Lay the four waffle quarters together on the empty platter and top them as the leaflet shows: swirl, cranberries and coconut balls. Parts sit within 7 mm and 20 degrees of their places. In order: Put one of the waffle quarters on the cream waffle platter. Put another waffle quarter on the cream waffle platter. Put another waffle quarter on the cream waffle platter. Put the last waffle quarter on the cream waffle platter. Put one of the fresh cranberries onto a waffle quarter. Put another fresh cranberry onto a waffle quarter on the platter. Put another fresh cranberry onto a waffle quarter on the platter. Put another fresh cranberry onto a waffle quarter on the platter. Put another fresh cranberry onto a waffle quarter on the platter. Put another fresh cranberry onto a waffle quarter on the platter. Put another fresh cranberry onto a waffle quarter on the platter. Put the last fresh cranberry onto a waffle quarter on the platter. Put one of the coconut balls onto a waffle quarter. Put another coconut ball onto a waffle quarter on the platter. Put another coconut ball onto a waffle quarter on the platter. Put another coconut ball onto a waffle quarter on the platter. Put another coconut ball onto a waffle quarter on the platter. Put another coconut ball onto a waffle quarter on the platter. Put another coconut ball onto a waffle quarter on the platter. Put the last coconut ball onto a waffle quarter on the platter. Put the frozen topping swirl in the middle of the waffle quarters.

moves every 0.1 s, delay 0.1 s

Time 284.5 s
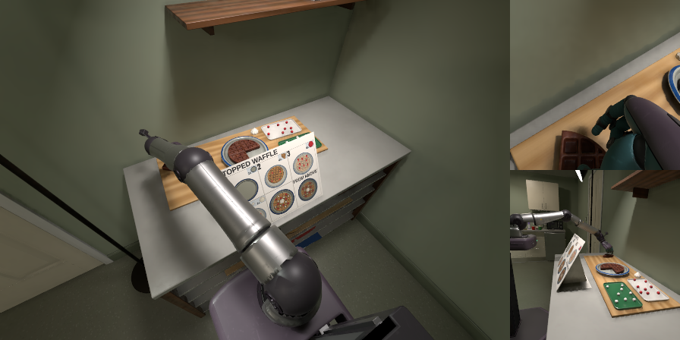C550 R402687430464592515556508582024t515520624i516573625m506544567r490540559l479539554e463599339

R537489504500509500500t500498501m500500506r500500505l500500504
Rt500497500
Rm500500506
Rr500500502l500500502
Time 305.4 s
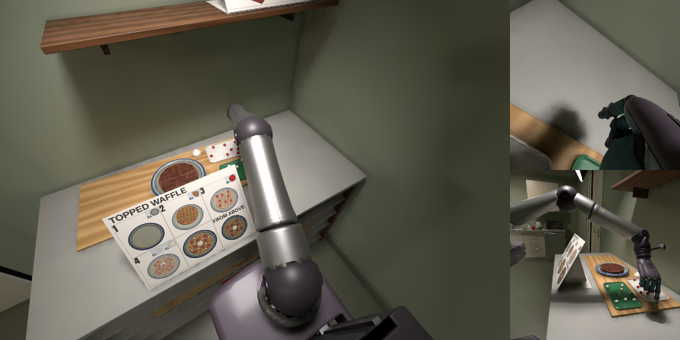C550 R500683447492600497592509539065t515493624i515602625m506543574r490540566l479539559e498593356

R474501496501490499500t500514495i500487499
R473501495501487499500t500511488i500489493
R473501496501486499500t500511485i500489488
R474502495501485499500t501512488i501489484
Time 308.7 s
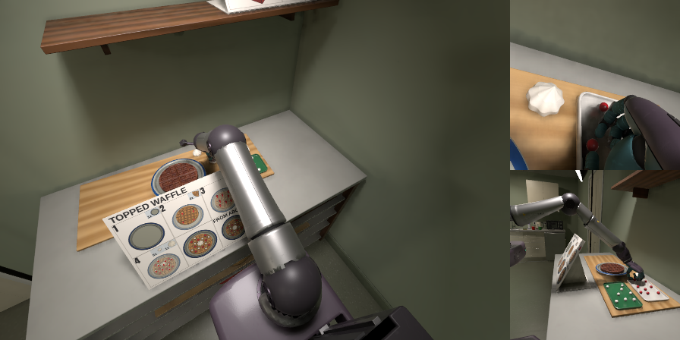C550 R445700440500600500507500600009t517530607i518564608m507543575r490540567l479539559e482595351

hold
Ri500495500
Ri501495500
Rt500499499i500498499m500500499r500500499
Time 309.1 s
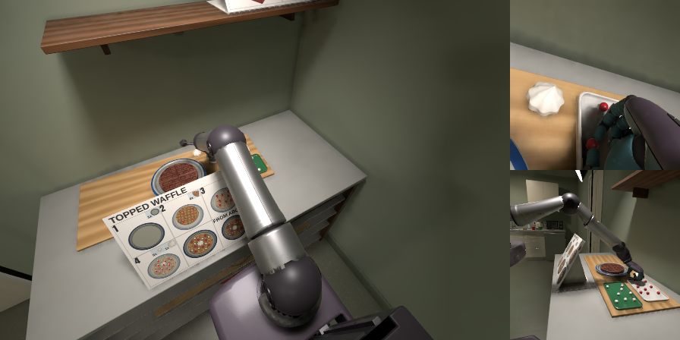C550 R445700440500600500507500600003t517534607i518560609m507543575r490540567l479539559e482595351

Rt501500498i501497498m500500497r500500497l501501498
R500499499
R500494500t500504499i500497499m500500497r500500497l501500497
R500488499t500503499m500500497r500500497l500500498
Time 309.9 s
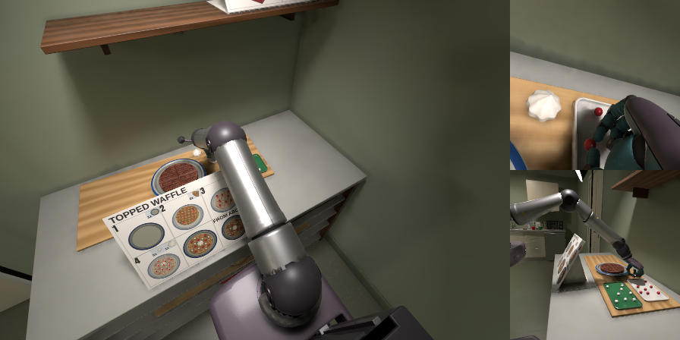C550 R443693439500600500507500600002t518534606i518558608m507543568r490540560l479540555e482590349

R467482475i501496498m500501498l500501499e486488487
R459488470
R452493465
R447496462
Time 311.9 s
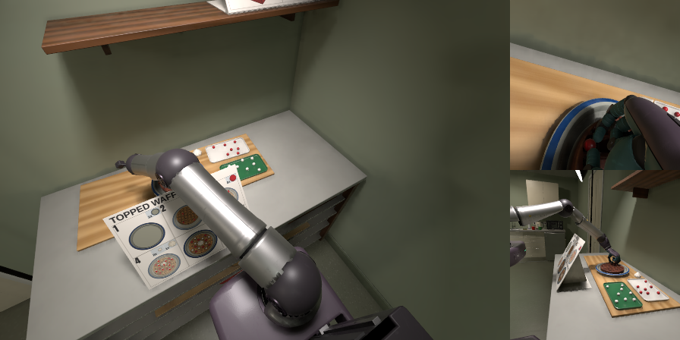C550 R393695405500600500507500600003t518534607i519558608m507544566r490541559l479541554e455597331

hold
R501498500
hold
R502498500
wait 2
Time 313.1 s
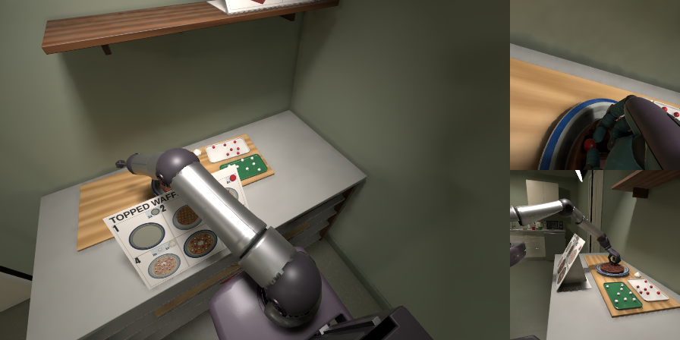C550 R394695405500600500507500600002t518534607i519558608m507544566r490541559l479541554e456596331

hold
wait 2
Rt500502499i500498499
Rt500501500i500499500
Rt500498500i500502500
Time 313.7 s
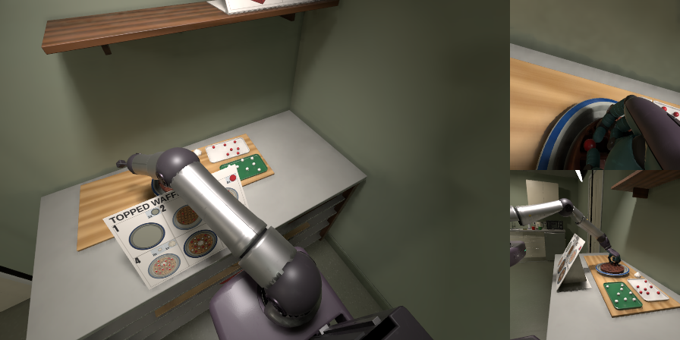C550 R394695405500600500507500600003t518534607i518558608m507544566r490541559l479541554e456596331

Rt500495502i500505500
Rt500495500
Rt500498500i499505500m500499504r500500502l500499502
Rt500500499m500500505r500499504l501498503
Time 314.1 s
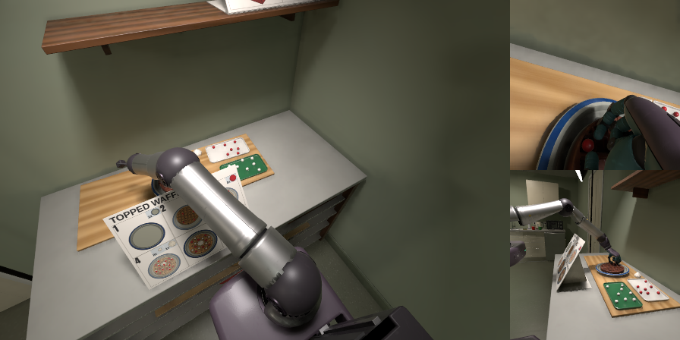C550 R394695405500600500507500600009t518529607i518563608m507544566r490541560l478540554e456596331

Rm500500506r500499504
R501496500m500500505r500500504l501499503
R501491499r500500502l500500502
R504485503r500500502
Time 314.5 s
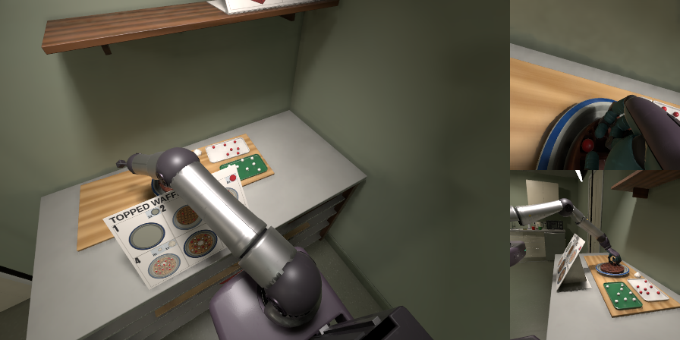C550 R394694405500600500507500600009t518530607i518564608m507544573r490540564l479539558e456596331

R510482508l500500501
R520482518501500500500l500500501
R530486529502500500500r500500501
R539491538503500500500
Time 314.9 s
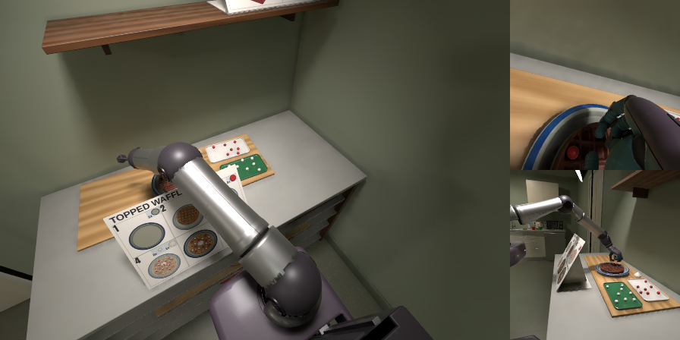C550 R399689410500600501507499600009t518530607i518564608m507544574r490540566l479539559e459592333

R544495543504500500500
R547497545504500500500
R548499545504500500500
R547499545504500500500e523505521
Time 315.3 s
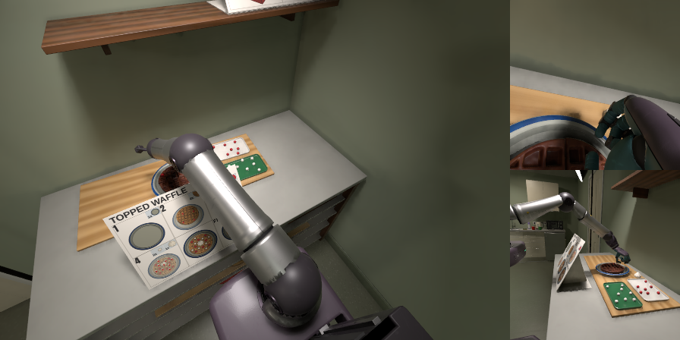C550 R413688424500600505507495600009t518530607i518564608m507544574r490540566l479539559e465590338

R547499546505500500500e523508522
R547499546505500500500
R547499546505500499500
R546500544504500500500
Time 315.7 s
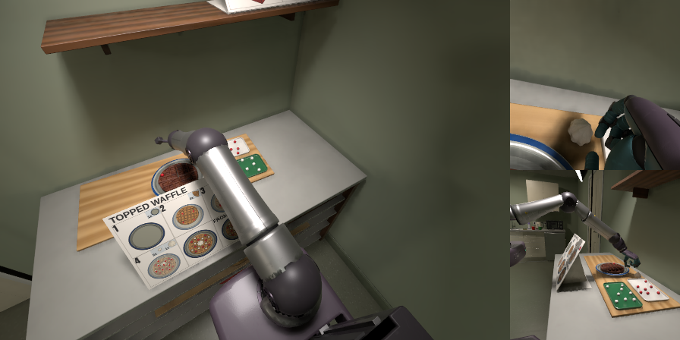C550 R429688440501600510507490599009t518530607i518564608m507544574r490540566l479539559e473593345

R544502542504500500500
R539507537504500500500
R532512530
R524517522503500500500
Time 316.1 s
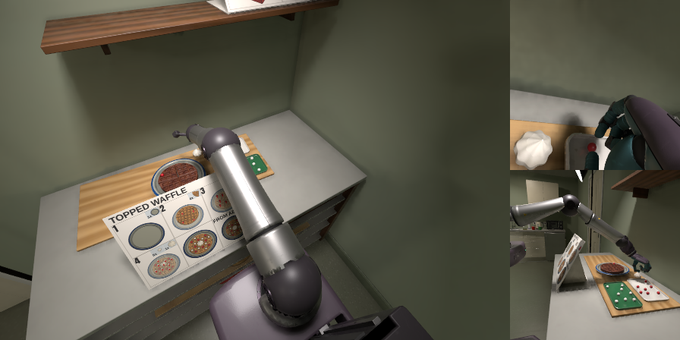C550 R441690453501599514507486599009t518530607i518564608m507544574r490540566l479539559e480598350

R516521515
R509523508
R505522503
R502517501
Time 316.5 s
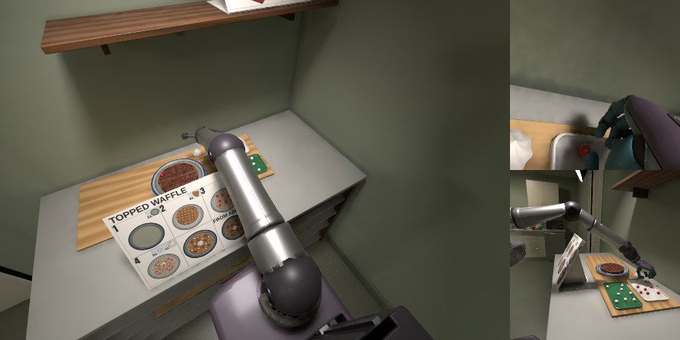C550 R446697457501599515507485599009t518530607i518564608m507544574r490540566l479539559e481606353

R501510499
hold
hold
hold
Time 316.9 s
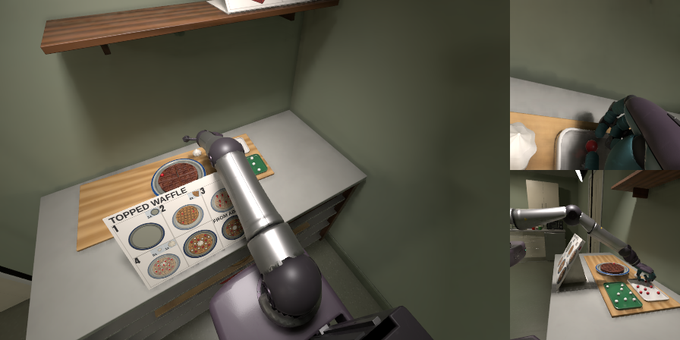C550 R446700457501599515507485599009t518530607i518564608m507544574r490540566l479539559e481608353

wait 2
Rt500505500i501495500
hold
Ri501495500
Ri500495500
Rt500500499i500497500
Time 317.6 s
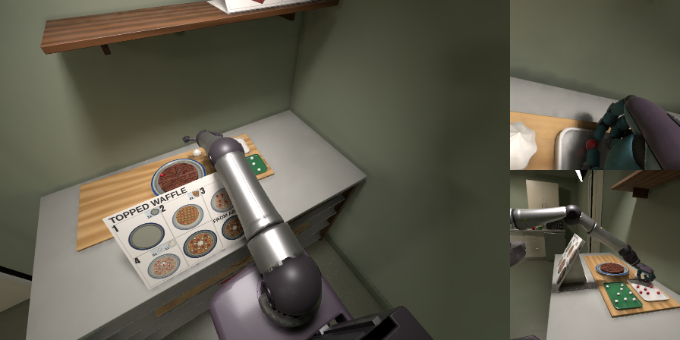C550 R446700457501599515507485599003t518534607i519560608m507544574r490540566l479539559e481608353

Rt500499498i500498498r500500499
R501499499t500500498i500498497m500500497r500500497l500501498
R501495499t501502499i501496498l501500497
R501489499t500503499m500500497r500500497
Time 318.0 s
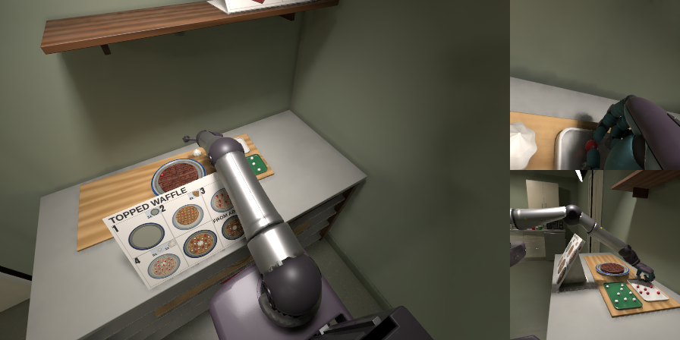C550 R446700457501599515507485599003t517533606i518558607m507544572r490540564l479539558e481608353

R500480496500501500500m500500497r500500497l501501498
R498475492m500500497l500501498
R493473484499503500500m500500497r500501498e496474492
R489476476498505500500m500500497r499501498l500501498e493472488
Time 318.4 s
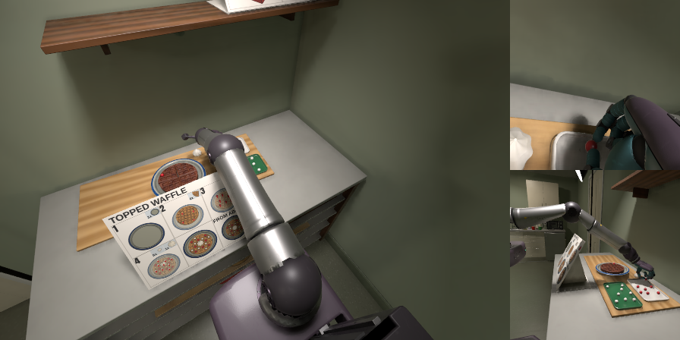C550 R445694456501599515508485599003t518533606i519558608m507544569r491540561l479540555e480601351

R483482465498507500500
R480487456497509500500
R476493448497511500500
R474496443496512501500
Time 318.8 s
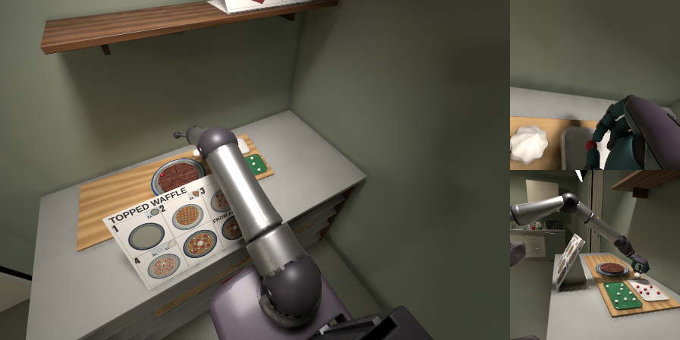C550 R439688444502599513516487598003t518533606i519558608m507544566r490541559l479541554e474591344

R473498441496513501500
R473499440496513501500
R473499440496513501500
R473499440496513501500e480490475
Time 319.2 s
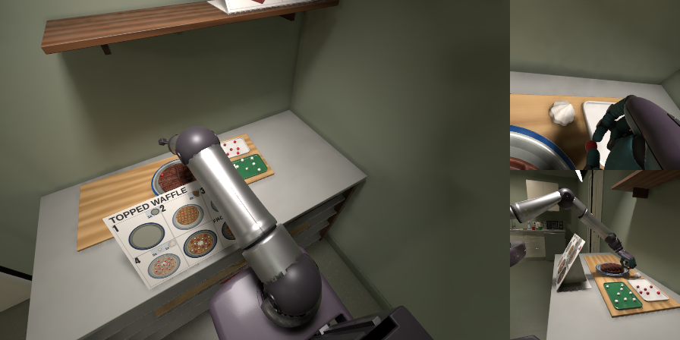C550 R430688425502600509530491595003t518533606i519558608m507544566r490541559l479541554e465585334

R473499440496513501500e483491477
R473499440496513501500
R473500440496512501500
R473501441496512502500
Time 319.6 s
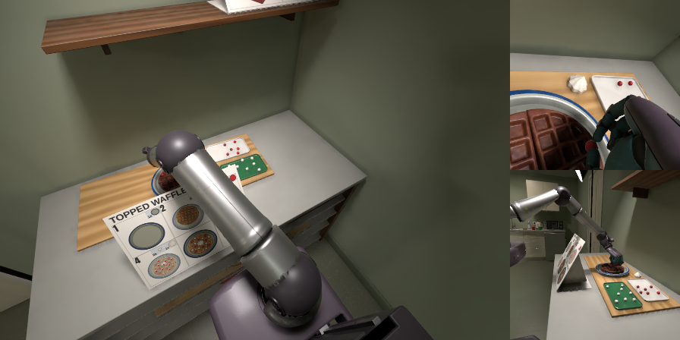C550 R421688405502600504544495590003t518533606i519558608m507544566r490541559l479541554e459582326

R476503446496511502500
R480506453497509501500
R485511464
R490514475499503500500
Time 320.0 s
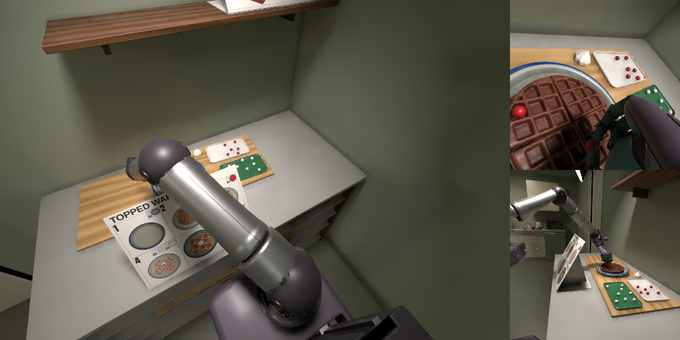C550 R413689388500600501554499584003t518533606i519558608m507544566r490541559l479541554e454582320

R495515486
R499513494
R501509498
hold
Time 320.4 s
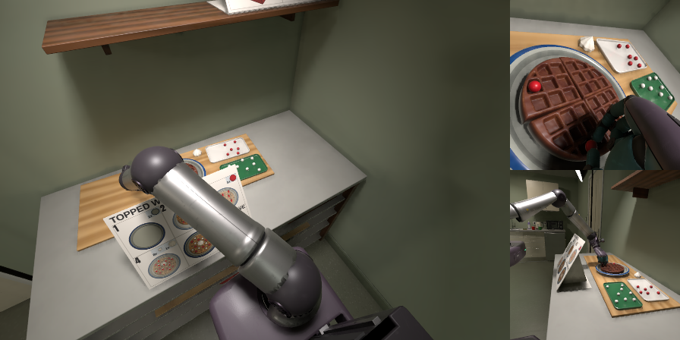C550 R411694383500600500556500583003t518533606i519558608m507544566r490541559l479541554e452585319

hold
R501499500
hold
hold
Rt500501500i500498499
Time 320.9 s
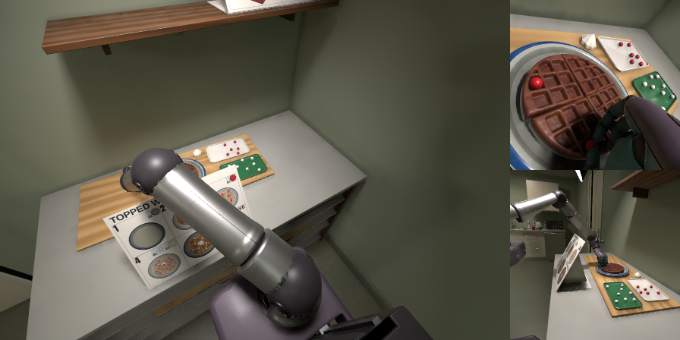C550 R411695383500600500556500583003t518533606i519558608m507544566r490541559l479541554e451585319

Rt500501500i500499500
Rt500497500i500502500
Rt500495500i500505500
Ri499506500
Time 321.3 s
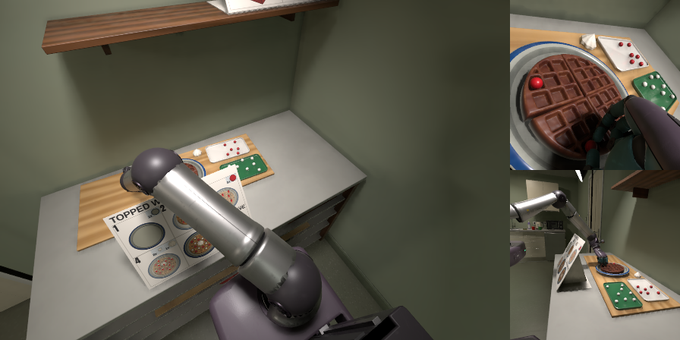C550 R411695383500600500556500583006t518531606i519560608m507544566r490541559l479541554e452585319

Rt500499500m500500504r500500502l500500502
Rm500500506
Rm499500506
R501496500m499500504r500500502l500500502
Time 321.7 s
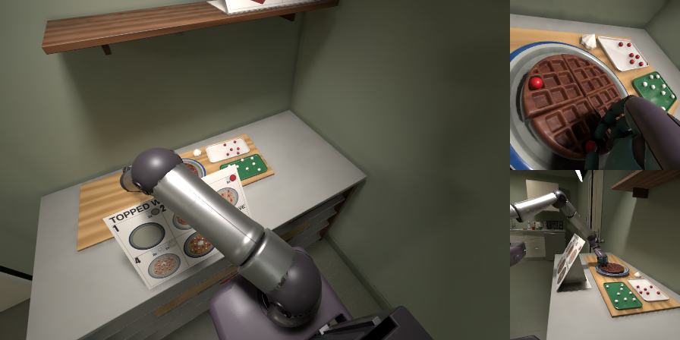C550 R411695383500600500556500583009t518530606i518564608m507544571r490541561l478541555e452585319

R501491500i500500499r500500502
R504486504m500500502r500500502
R509482511r500500502l500500501
R517483524500499501500r500500502l500500501
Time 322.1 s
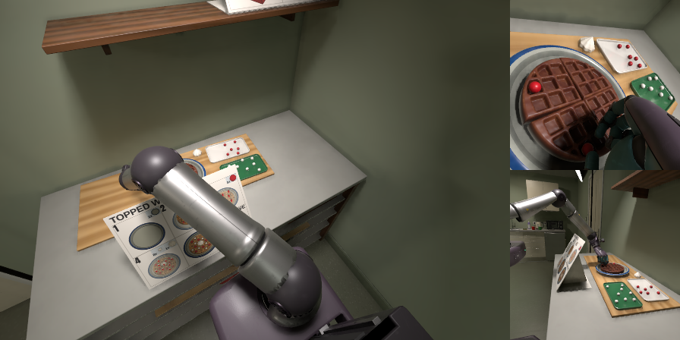C550 R411691385500600500556500583009t518530606i518564608m506543574r490541564l478541557e453583319

R526487538501497502500r500500502e519492519
R533491549502496503500
R537495555502495503500l501499501
R539497558502494503500
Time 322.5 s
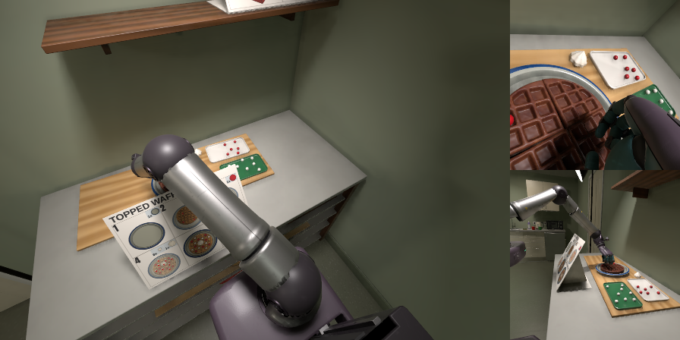C550 R420688399498600501552500585009t518530606i518564608m506543574r490541565l478541558e459580325

R540498559502494504500
R540499559502494504500l500499501
R540499559502494504500
R540499559502494504500
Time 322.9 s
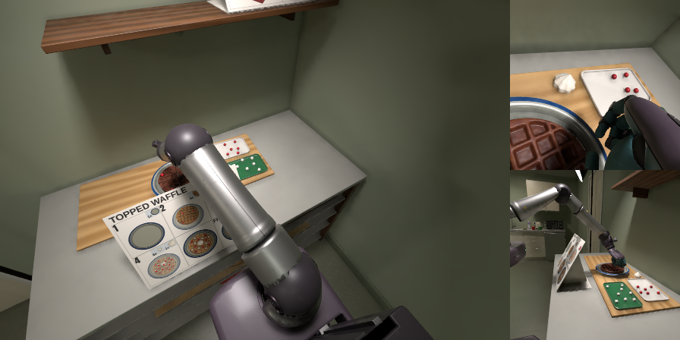C550 R433687418493600503546501589009t518530606i518564608m506543574r490541566l478539559e468581335

R540499559503494504500e534513533
R540499559503494504500
R540499559502494504500l501500500
R540500557502494504500
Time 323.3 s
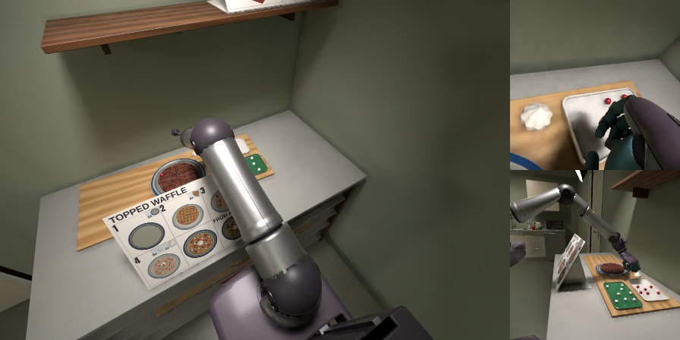C550 R445688438489599504540500592009t518530606i518564608m506543574r490541566l478539559e479586346

R538502555502494504500
R535506550502495504500
R529511543502496503500
R523517533501497502500
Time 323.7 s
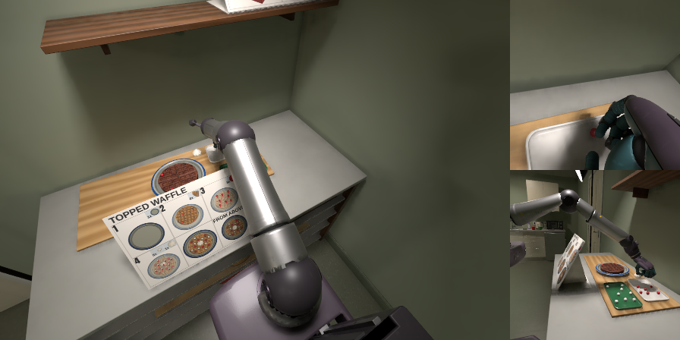C550 R456690455485599505534501594009t518530606i518564608m506543574r490541566l479539559e490596355

R515522521
R509524511501499501500
R504523504
R502518501
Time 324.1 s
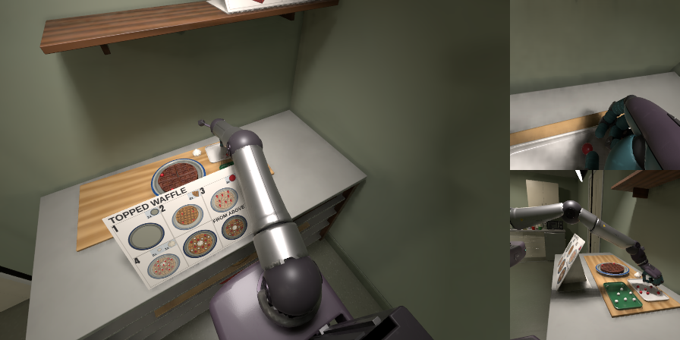C550 R460697461484599505532501595009t518530606i518564608m506543574r490541566l479539559e493607358

hold
hold
hold
hold
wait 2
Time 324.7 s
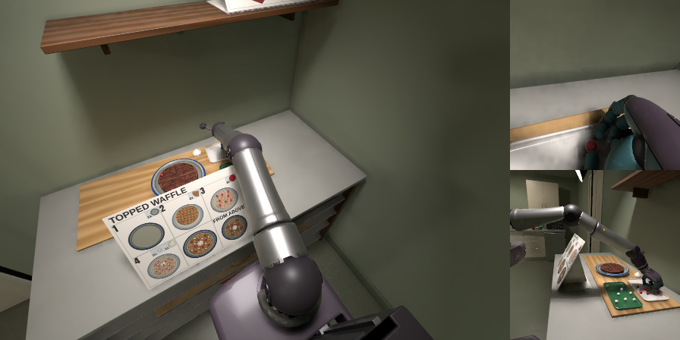C550 R460700461484598506533500595009t518530606i518564608m506543574r490541566l479539559e493609358

R500500498
hold
hold
R500499499
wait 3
Rt500505500i501495500
hold
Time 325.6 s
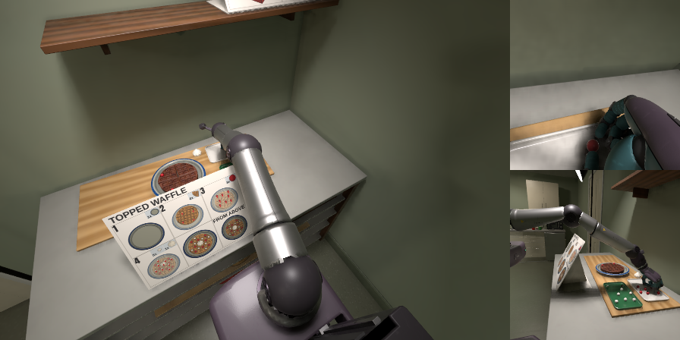C550 R460700461484598506533500595008t518531606i518564608m506543574r490541566l479539559e493609358

hold
Ri500495500
Rt500498499i500499499
Rt500500498i500497498m500500497r500500498l500500498
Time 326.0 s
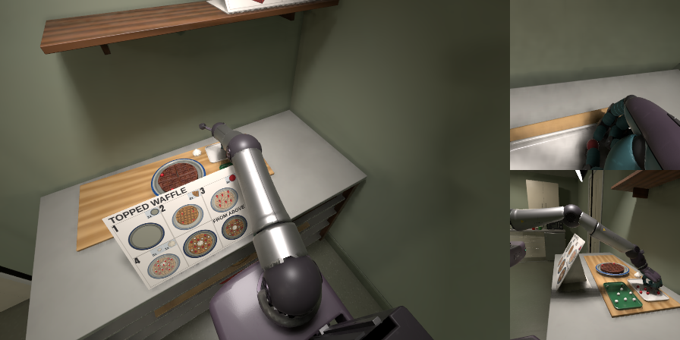C550 R460700461484598506533500595003t518533607i518559608m506543574r490541566l479539559e493609358

R501497499i500498498r500500497
R501492499t500502499i500497499m500500497l501500497
R500484497m500500497r500500497
R498475493500501500500t500501500i500498500m500500497r500500497l500500498
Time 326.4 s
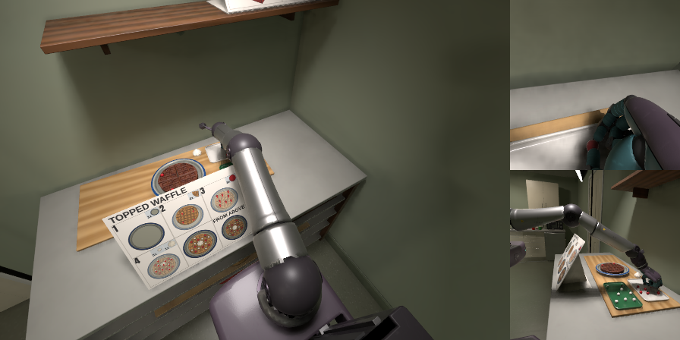C550 R460698461484599506533500595003t518533606i518559607m506543571r490540563l479539557e493607358

R494471486500502500500m500500497r500501498l500501498
R489472476499503499500
R483478464499504498500t500502499i500497499e483461483
R477485453499506498500
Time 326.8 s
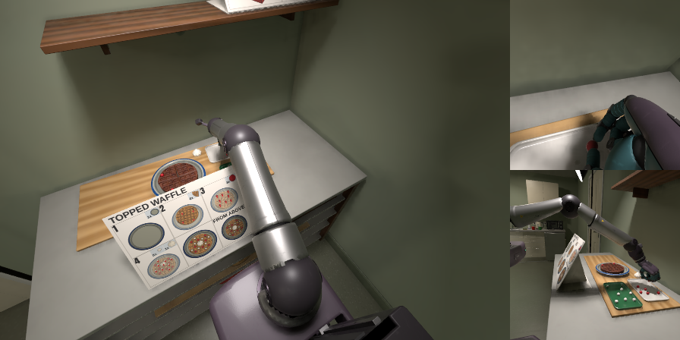C550 R457690455485599506535500594003t518533606i518558608m506543568r490541561l479540555e490595354

R473491444499507498500
R471496438499508498500
R470498436499508497500
R470499435499508497500
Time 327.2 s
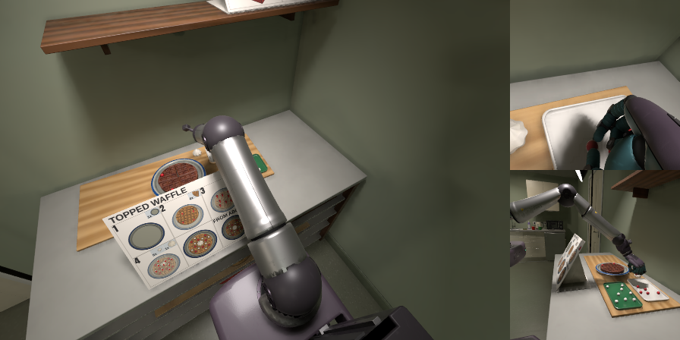C550 R447688436487599506543500590003t518533606i518558608m506543568r490541561l479540555e478583344

R470499435498508497500i501497498e467481465
R470500435498509497500t500503499i501496498r500500499e471485467
R471502438498508497500m500501499l500500499
R473504443498507498500
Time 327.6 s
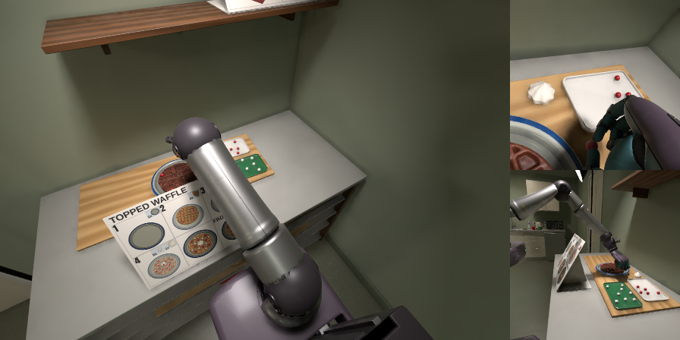C550 R437688415491599506552500586003t518533607i519558608m506544568r490541560l479540554e467577332

R478508453499505499500r500501499
R485512465499504499500
R492516478i500497499
R496516489m500500501r500500501l500500501
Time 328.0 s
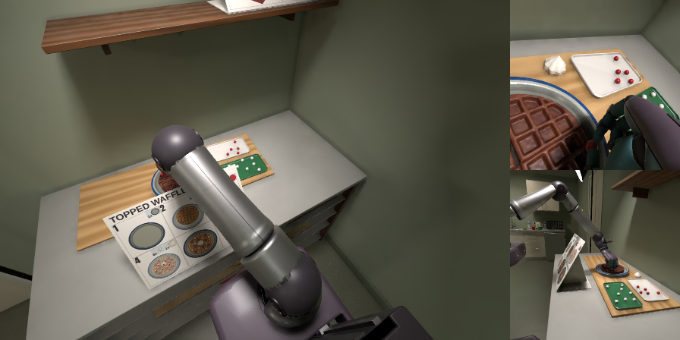C550 R431691402493600505556500583003t518533607i519558608m506544567r490542559l479540554e461577326

R499512496
hold
hold
hold
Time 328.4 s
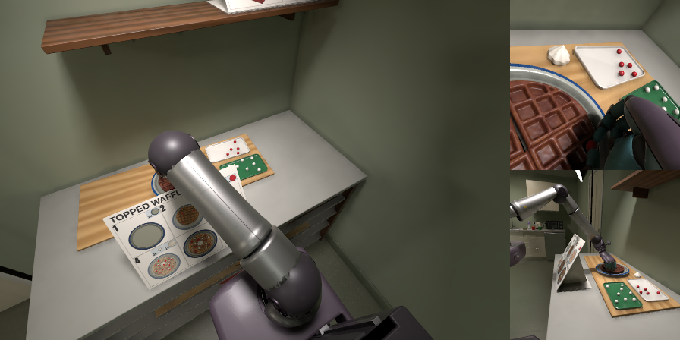C550 R431695401493600505556500583003t517533607i518558608m506544568r490542560l478540555e460579326

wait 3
R502499500
hold
hold
Rt500501499i500498499
Rt501500500i500499500
Rt500498500i500502500
Rt500495500i500505500
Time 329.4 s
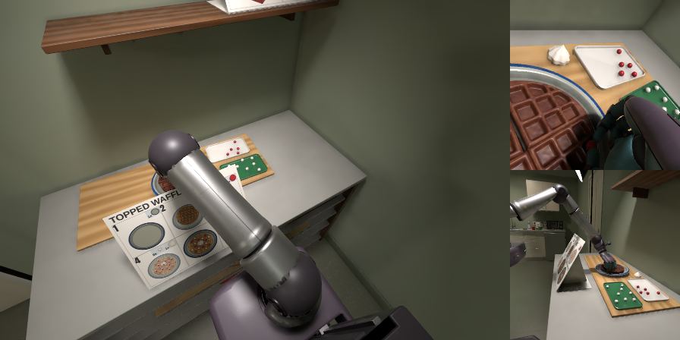C550 R431695401493600505556500583003t518533607i518558608m506544568r490542560l478540555e460579326

Ri499506500m500500501r500500501
Rt500498500m500499503r500500502l500500502
Rm500499505l501499503
Rt500501500r500500502
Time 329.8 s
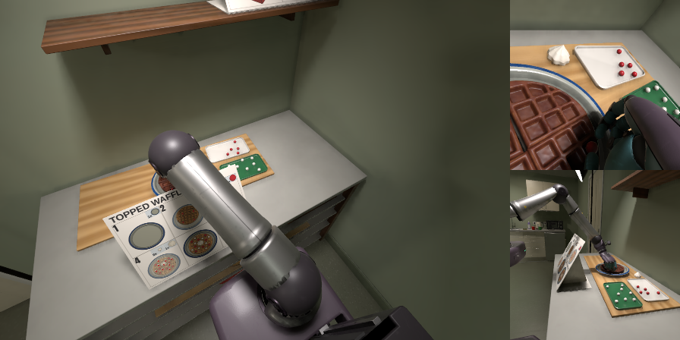C550 R431695401493600505556500583010t518529607i517564608m506543570r490542562l478540556e460579326

R501496500r500500502l501499503
R501491500m500500502l500500502
R504486504r500500502
R509482511500499500500r500499501
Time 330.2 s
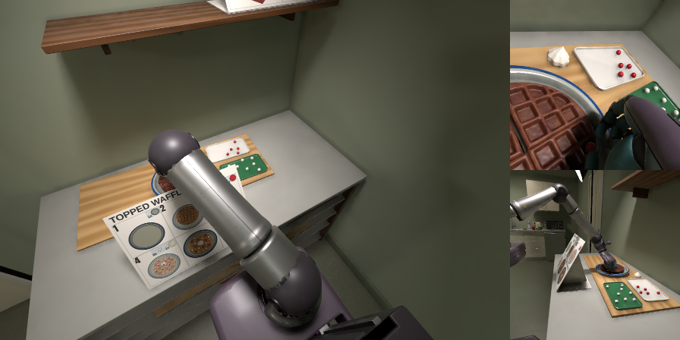C550 R431693401493600505556500583009t518529607i517564608m506543574r490542564l479539559e460578325

R517483524500496499500
R525486538501493498500r500499501
R532491548502490497500
R537496554503488497500e524507528
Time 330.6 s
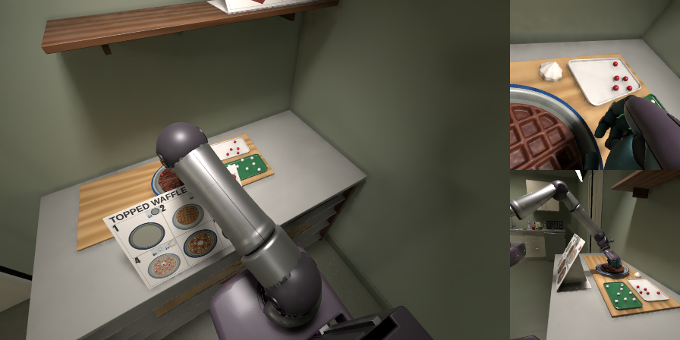C550 R437688412495600505550498586009t518529607i517564608m506543574r490540565l479539559e465577330

R538498557503487497500
R539498558503486497500
R539499558503486496500
R539499557504486496500
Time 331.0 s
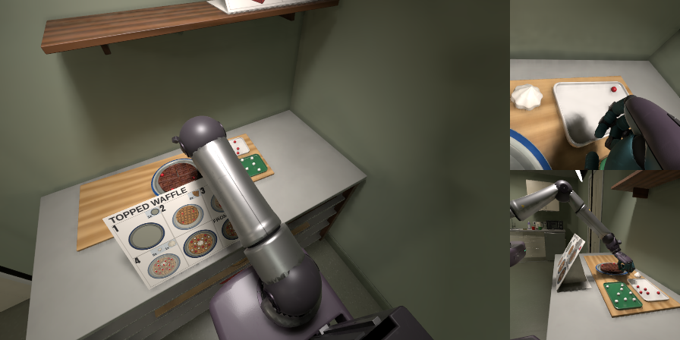C550 R450688431498600507536494593009t518529607i517564608m506543574r490540566l479539559e474580340

R538499557504486497500
R539499557504486497500
R538500557504486498500
R536502554504487498500
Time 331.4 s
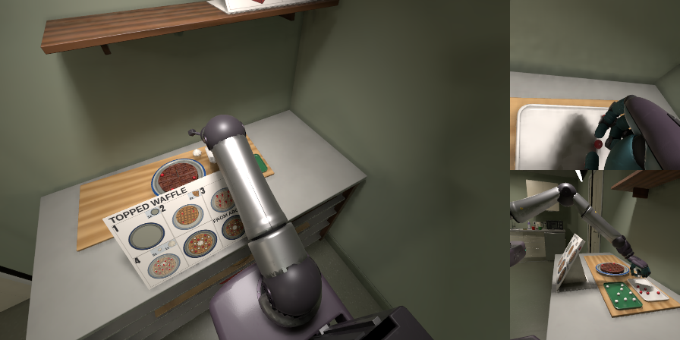C550 R462688450500599511521489597009t518529607i517564608m506543574r490540566l479539559e486587349

R533506549504489498500
R528511541504491498500
R521517530503493499500
R514522520
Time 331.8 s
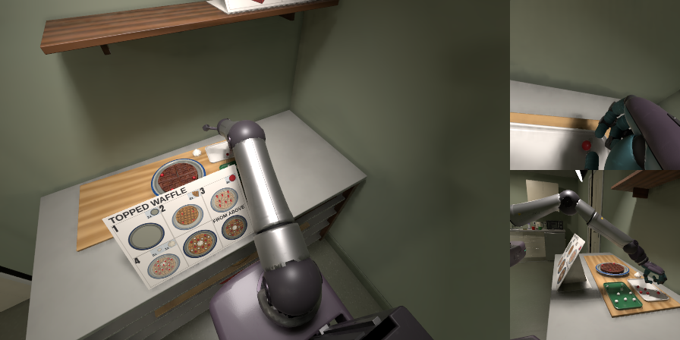C550 R472691464501599514509486599009t518529607i517564608m506543574r490540566l479539559e496599357

R508524511
R504523505501499500500
R501518501
hold
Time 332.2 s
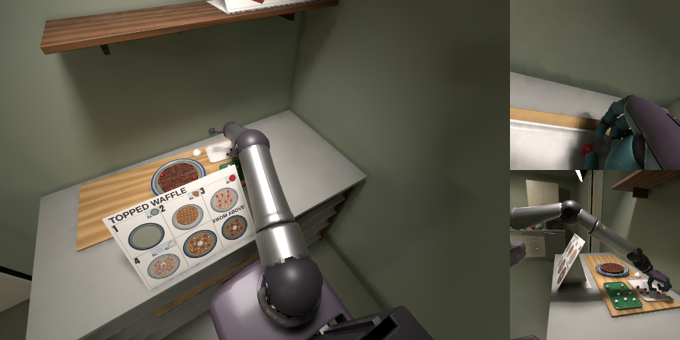C550 R474699468501599515507485599009t518529607i517564608m506543574r490540566l479539559e498607359

hold
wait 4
R500499498
hold
R500499498
